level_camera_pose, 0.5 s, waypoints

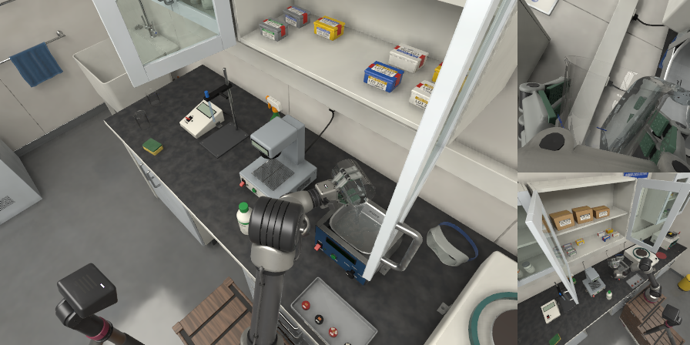R 249 935 686, 95 0 31, 4 99 -11, 106. Camera 1219, -8 77 63, 100 10 0
R562734421595500531504599489106

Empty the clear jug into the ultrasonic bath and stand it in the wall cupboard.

R563734419595499531500600504094
